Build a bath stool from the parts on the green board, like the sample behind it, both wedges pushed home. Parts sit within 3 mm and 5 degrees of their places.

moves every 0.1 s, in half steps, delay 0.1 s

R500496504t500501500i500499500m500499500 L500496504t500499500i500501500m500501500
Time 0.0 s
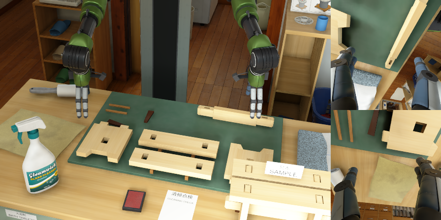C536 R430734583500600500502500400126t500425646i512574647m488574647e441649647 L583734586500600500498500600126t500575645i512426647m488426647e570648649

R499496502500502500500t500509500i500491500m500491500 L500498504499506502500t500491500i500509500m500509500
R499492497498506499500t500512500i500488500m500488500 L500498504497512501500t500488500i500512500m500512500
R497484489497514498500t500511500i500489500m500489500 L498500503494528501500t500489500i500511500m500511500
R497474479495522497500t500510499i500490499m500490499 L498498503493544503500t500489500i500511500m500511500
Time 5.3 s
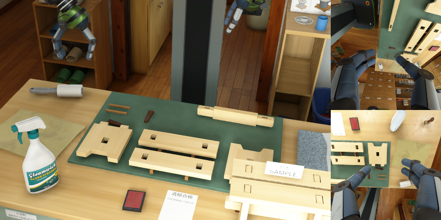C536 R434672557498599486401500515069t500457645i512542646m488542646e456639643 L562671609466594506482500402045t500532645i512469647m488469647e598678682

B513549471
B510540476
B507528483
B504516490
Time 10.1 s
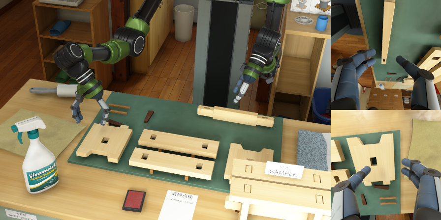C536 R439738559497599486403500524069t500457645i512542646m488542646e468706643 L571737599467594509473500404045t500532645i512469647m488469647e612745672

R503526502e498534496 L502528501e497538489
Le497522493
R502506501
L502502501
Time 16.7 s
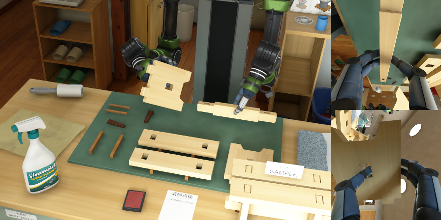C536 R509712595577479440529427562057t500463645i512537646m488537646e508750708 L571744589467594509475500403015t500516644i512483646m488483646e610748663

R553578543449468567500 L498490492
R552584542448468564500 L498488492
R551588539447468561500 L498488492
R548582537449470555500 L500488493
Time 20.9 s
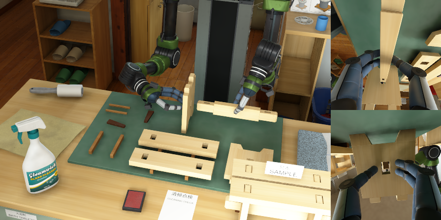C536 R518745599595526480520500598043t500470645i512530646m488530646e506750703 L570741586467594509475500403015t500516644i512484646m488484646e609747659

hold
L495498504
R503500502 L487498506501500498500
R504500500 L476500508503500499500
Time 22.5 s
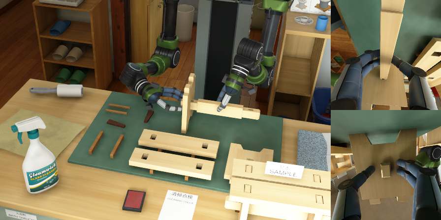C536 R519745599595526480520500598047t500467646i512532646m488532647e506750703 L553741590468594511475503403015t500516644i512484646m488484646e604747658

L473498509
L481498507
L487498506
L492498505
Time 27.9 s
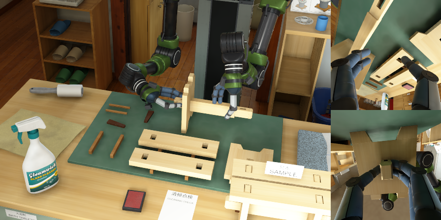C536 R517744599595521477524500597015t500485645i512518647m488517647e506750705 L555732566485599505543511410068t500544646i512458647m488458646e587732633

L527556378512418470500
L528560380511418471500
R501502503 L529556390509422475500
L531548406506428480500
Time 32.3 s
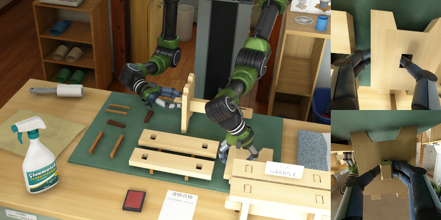C536 R517744599595521477524500597015t500485645i512517647m488517647e506750705 L564757533503599514597500475057t500537644i512463646m488463646e582706609

L509458527491520511500
L523444543487530520500
L534438555485538528500
L552438563482544536500
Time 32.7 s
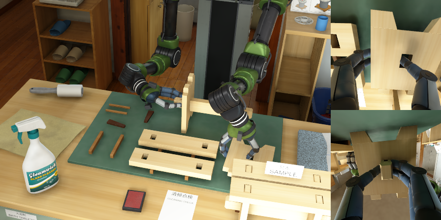C536 R517744599595521477524500597015t500485645i512517647m488517647e506750705 L566750537497600508593506464057t500537644i512463646m488463646e587719617

Rt500525488i500476489m500476488 L571438575477548544500
L587440580474552552500
L595446586474554557500
L591452585474556560500
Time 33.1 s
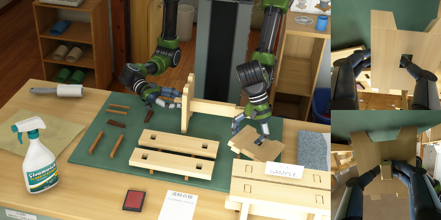C536 R517744599595521477524500597015t500485645i512517647m488517646e506750705 L577740549472596499575522438057t500537644i512463646m488463646e602734630

L581460586473556561500
L569466586474556564500
L555474586473554566500
L544480584475552567500
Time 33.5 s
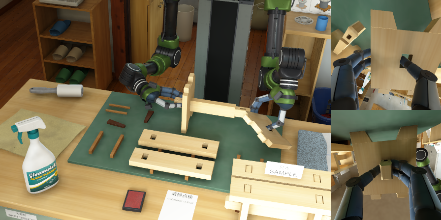C536 R517744599595521477524500597015t500485645i512517646m488517646e506750705 L589734564440580500541531414057t500537644i512463646m488463646e617743645

L533490582475550569500
L527500581474548571500
L519514578471544572500
L513528574473538570500
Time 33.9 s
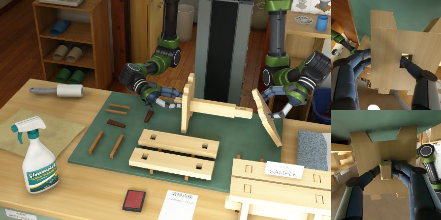C536 R517744599595521477524500597015t500485645i512517646m488517646e506750705 L594732578415552512502525403057t500537644i512463646m488463646e622748660

L505538564473530566500
L500542552478524554500
L495538537482516540500
L496528526488510526500
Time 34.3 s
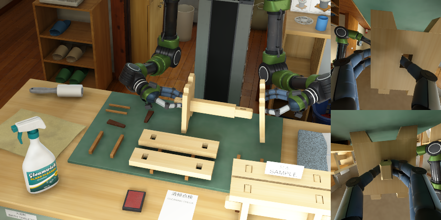C536 R517744599595521477524500597015t500485645i512517646m488517646e506750705 L595738589405521522478506403057t500537644i512463646m488463646e620750671

L496516514
hold
L501500503499500502500
hold
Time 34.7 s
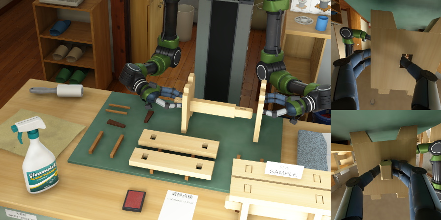C536 R517744599595521477524500597015t500485645i512517646m488517646e506750705 L594741591404514524475501403057t500537644i512463646m488463646e619750672

hold
L499498502
hold
L496500502
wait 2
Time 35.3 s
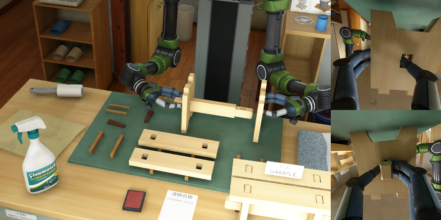C536 R517744599595521477524500597015t500485645i512517646m488517646e506750705 L594741591404514524475500403057t500537644i512463646m488463646e619750672

hold
L496502500
L491506499499502502500
L488514497499504502500
L487516499499504502500
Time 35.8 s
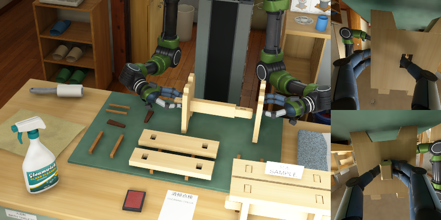C536 R517744599595521477524500597015t500485645i512517646m488517646e506750705 L593742591404514525475500403057t500537644i512463646m488463646e619750672

L491516499499504502500
L494512501t500478495i500519496m500519496
L497506501t500492499i500507499m500507499
Lt500501500i500499500m500499500
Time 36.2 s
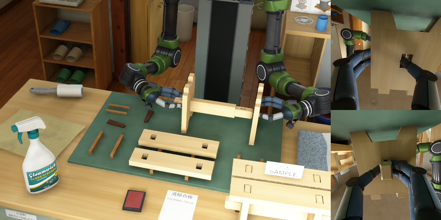C536 R517744599595521477524500597015t500485645i512517646m488517646e506750705 L592744590405513527473500404057t500537644i512463646m488463646e619750672

Lt500502500i500498500m500498500
Lt500503500i500497500m500497500
Lt500504500i500497500m500497500
Li500497500m500497500
Li500498500m500498500
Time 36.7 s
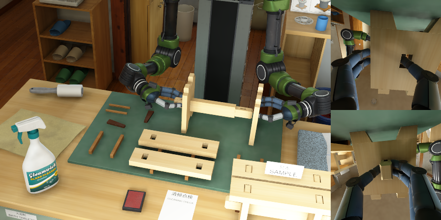C536 R517744599595521477524500597015t500485645i512517646m488517646e506750705 L592745590405513527473500404067t500542645i512458646m488458646e619750672

L502500501i500499500
L504500500
L508498498t500502500
L517498496t500502501
L522498495
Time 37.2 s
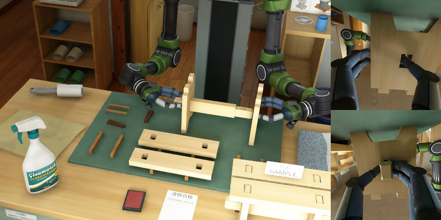C536 R517744599595521477524500597015t500485645i512517646m488517646e506750705 L592745590405513527473500404068t500543645i512458646m488458646e619750671

L527500491500500496500t500500501
L527504486501502491500t500495500i500504500m500504500
L521510478502504482500t500497500i500502500m500502500
L512520470504508472500t500492499i500507500m500507500
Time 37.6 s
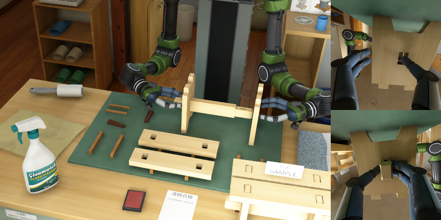C536 R517744599595521477524500597015t500485645i512517646m488517646e506750705 L597745588405516527473501404066t500542645i512459646m488459646e621749667

L499528460506510461500t500497500i500503500m500503500
L491532454507512455500t500495500i500505500m500505500
L486530458506510457500t500496500i500505500m500505500
L484522469505508463500t500496500m500505500
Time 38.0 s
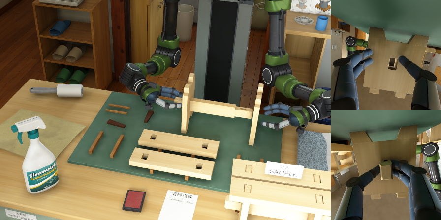C536 R517744599595521477524500597015t500485645i512517646m488517646e506750705 L597750581412534534468511406056t500536645i512464646m488464647e623747657

L486514484t500490498i500507499m500508499
Rt500524489 L488506493501502487500t500499500i500502500m500502500
hold
hold
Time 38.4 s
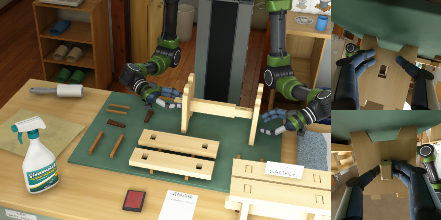C536 R517744599595521477524500597016t500484645i512517646m488517646e506750705 L595753578419545537467517407044t500531645i512469646m488470646e623746654

L499498502
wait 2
L497500505
L494498506
L487498509
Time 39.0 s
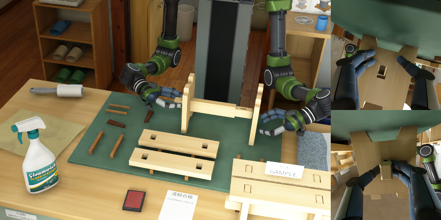C536 R517744599595521477524500597016t500484645i512517646m488517646e506750705 L595753578419545537467517407047t500533645i512468646m488469646e623746655

L483498508
L478500509
L476500508
L473500509
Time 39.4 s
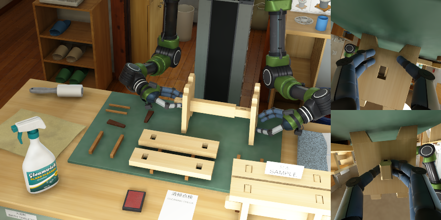C536 R517744599595521477524500597016t500484645i512517646m488517646e506750705 L592753579419545537467517407047t500533645i512468646m488469646e622747656

L473498509
L473498509
L473498509
L473498509t500500501
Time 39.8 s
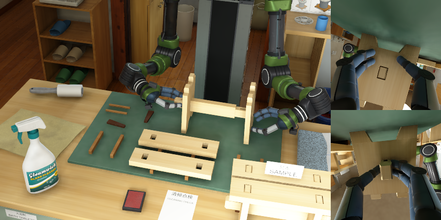C536 R517744599595521477524500597016t500484645i512517646m488517646e506750705 L588753581419546537467517407048t500533645i512468646m488468646e620747658

L472498511m500499500
L469498511
L468500510
L469500509
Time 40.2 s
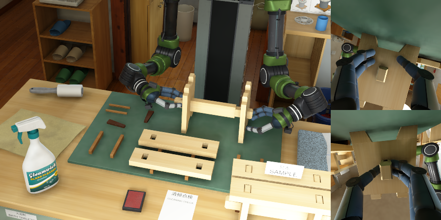C536 R517744599595521477524500597016t500484645i512517646m488517646e506750705 L583753582419546537467517407048t500533646i512468646m488468646e619748660

L473500509
L479500508
L484498507
Lt500500499
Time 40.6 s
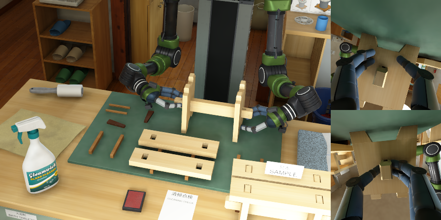C536 R517744599595521477524500597016t500484645i512517646m488517646e506750705 L579753583419545537467517407048t500533646i512468646m488468646e618748661

hold
hold
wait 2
L507500500
Rt500519492i500482492m500481492 L514500497m500501500
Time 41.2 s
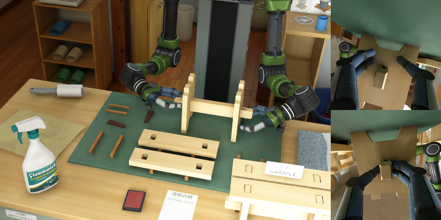C536 R517744599595521477524500597016t500484645i512517646m488517646e506750705 L578753583419545537467517407048t500533645i512468646m488468646e618748661

Rt500507498i500494498m500493498 L514500497
Rt500499500i500501500m500501500
Rt500498500i500502500m500502500
Rt500497500i500503500m500503500
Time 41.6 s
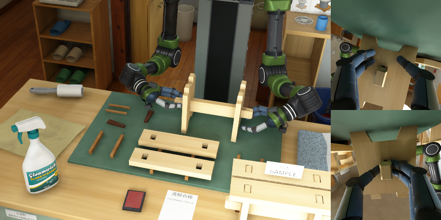C536 R517744599595521477524500597019t500482646i512519647m488519647e506750705 L580753583419545537467517407047t500533645i512468646m488468646e618748661

Rt500496500i500504500m500504500 L501498503
Rt500493500i500506500m500506500
Ri500504500m500504500
hold
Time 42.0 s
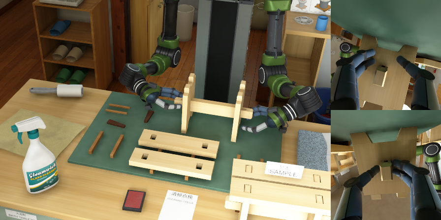C536 R517745599595521477524500597030t500477646i512523647m488523647e506750705 L580753583419545537467517407047t500533645i512468646m488468646e618748661

hold
R499498502
R491496504 L507496500
R480494506 L518492497
R465490511 L533488492
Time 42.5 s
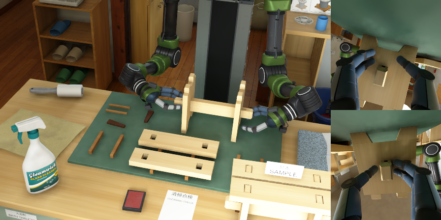C536 R516744599595521477524500597033t500474646i512525647m488525647e506750705 L580753583419545537467517407047t500533645i512468646m488468646e619748660

R453488515 L544484490
R454488513 L541484491
R462490512 L533486492
R479494508 L518492497
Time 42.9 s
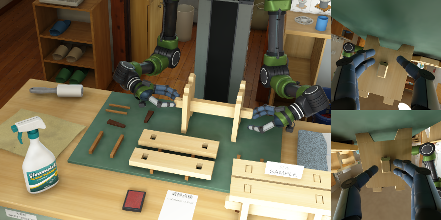C536 R509743601595521477524500597033t500474646i512525647m488525647e505750703 L587751581419545537467517407047t500533645i512468646m488468646e621747657

hold
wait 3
R499500502
Rt500498501i500502501m500502501
Rt500486503i500514503m500514503
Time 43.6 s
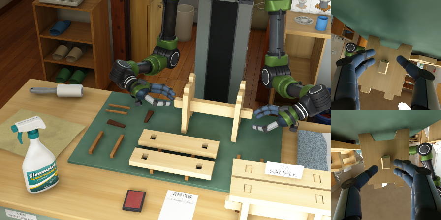C536 R507742602595521477524500597034t500474646i512525647m488525647e504750702 L589750580419545537467517407047t500533645i512468646m488468646e621747657

Rt500468504i500529504m500532504
Rt500459500i500542500m500538500
Rt500468497m500535496
Rt500479496i500523496m500522496
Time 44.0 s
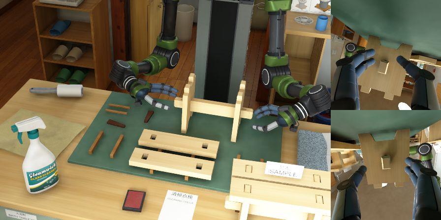C536 R507742602595521477524500597111t500435648i512564650m488562649e504750702 L589750580419545537467517407047t500533645i512468646m488468646e621747657

Ri500510497
Rm500504499
hold
R501498503502502497500t500508500i500493500m500492500 L502498501500498500500t500492500i500508500m500508500
R498498503508506491500t500512500i500489500m500488500 L503494502t500498500i500502500m500502500
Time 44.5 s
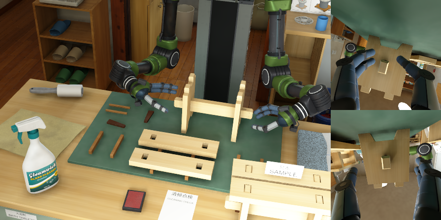C536 R507742602595521477524500597126t500425646i512573647m488573647e504750702 L589750580419545537467517407047t500533645i512469646m488469646e621747657

R496496507516510482500i500489499 L506486501503496502500t500489497i500509498m500509498
R492496509528516470500t500510499i500490499m500490499 L509476501505496503500t500496500i500505500m500505500
R488494511539522461500t500510499i500490499m500490499 L513468499510496504500t500497501
R484492511548530450500t500511500i500488500m500489500 L514460497511494505500t500499502i500503501m500503501
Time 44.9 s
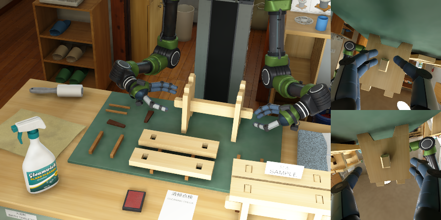C536 R506742602595513472529486595102t500440646i512559647m488558647e506750705 L590748580418544536469519407031t500524644i512476646m488476646e622747656

R480490509552534443500t500511500i500488500m500488500 L514456497513494506500t500495499i500504499m500504499
R477488507553536439500t500512497i500487496m500488496 L513454499513494506500t500484494i500512496m500512496
R475488506553536439500t500511494i500488492m500488493 L510452499515494507500t500496499i500503499m500503499
R475488503551538438500t500513487i500487485m500487486 L507450497516494505500t500493498i500506499m500506499
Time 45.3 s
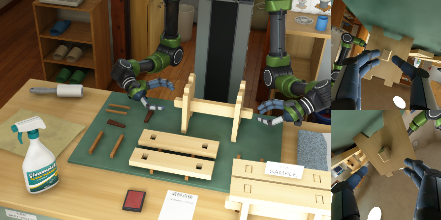C536 R503740603589493455535448578072t500454644i512543644m488543645e510750711 L592741580415539536472525407014t500515642i512484644m488484644e623746653

R474490500552538436500t500513487i500489488m500488488 L505450496519496507500t500508504i500494503m500494503
R472492499552540436500t500512490i500490492m500490491 L500450496519498507500t500507503i500495502m500495502
R472492499551540438500t500511495i500490497m500490496 L498448496520500510500
R472492499551542438500t500501498i500500499m500501498 L492446495521500511500
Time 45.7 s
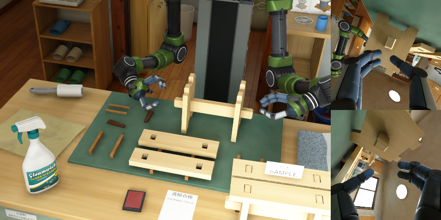C536 R498738602571481432524416549042t500470631i512529631m488529631e515750717 L593732579413531538473534410023t500521645i512480646m488480646e625744649

R475492498550542439500t500506497i500495498m500495498 L487444494525502513500
R478492498552544440500t500504500i500497500m500497500 L481442493528504513500
R479494499552544440500t500506498i500496499m500496499 L475440491529506514500
R481492500551546442500t500511495i500492497m500492497 L468438491534508514500
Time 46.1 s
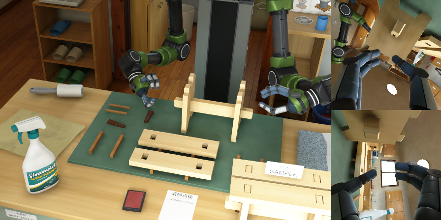C536 R493737601545484412500402517031t500476629i512524630m488524630e518749722 L590722577411519543469544416026t500522646i512479646m488479646e625741643

R485494502552546443500t500501500i500499500m500499500 L459436491535512515500
R488494504551548445500t500505498i500495499m500495499 L451436491537514516500
R491496504553550446500t500495503i500502502m500502502 L444436488539518517500
R492500502553552446500t500496503 L438438489542520517500
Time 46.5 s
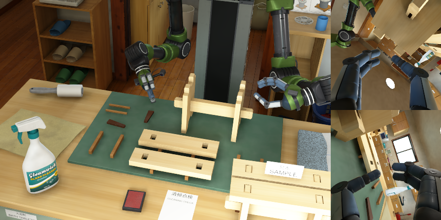C536 R490737601516504401469405491021t500481626i512519629m488520629e517749723 L583711575414501551459557429026t500522646i512479646m488479646e624738635

R493504500552552448500 L433440491543522515500
R493512500552552448500m500501501 L429444493543522515500
R492516497551554449500 L429448493542520512500
R493524496551556449500 L429454496539520510500
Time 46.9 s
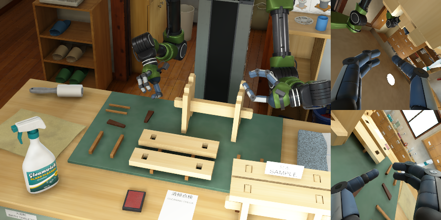C536 R488738601492533406438425479027t500477630i512521630m488522630e512750717 L572701574422479559445568451026t500522646i512479646m488479646e619734628

R492528495550556451500 L433460498537520509500
R493534493550558451500 L436466500533518507500
R491538492550558451500 L441470501532516506500
R492540490550558451500 L444474503528514504500
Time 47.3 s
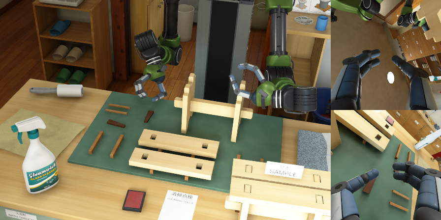C536 R487744600477563426413452486028t500477630i512521630m488522631e507750704 L561694573430462561437573473026t500522646i512479646m488479646e613731624

R494540491550558454500 L450478504527512503500
R495538492550560454500 L455482505523510500500
R497534493552560455500 L461484506521510501500
R496530495552560455500 L465486506519508500500
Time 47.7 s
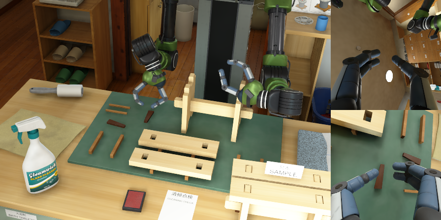C536 R486752599477587457403479508028t500477630i512521630m488522631e502748690 L553690573435452559434575489026t500522646i512479646m488479646e609730623

R498524496550556458500 L468490506516506501500
R499520497545552462500 L475492506514504500500
R501514498537542471500 L481494504510504499500
R501508498527532479500 L488496504508504498500
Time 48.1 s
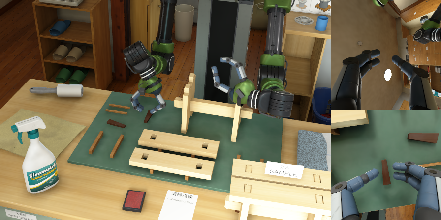C536 R485757598491599490407495536028t500477630i512521630m488522631e498745679 L547689573438446557434575499026t500522646i512479646m488479646e606730624

R502502501517520487500 L492496505
hold
R501500503
hold
